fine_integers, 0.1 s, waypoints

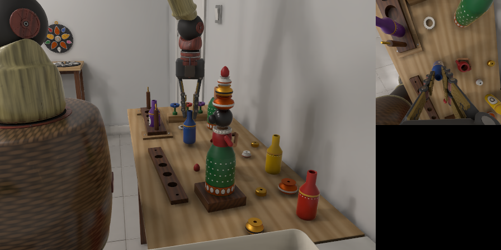R 460 307 123, 0 -1 -100, 97 -23 0, 19. Camera 238 -721 450, 19 92 -34, 98 -20 1
46032,30687,12314,24615,19421,-131,1931

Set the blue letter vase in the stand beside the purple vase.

45602,32691,14754,23604,20719,-38,952
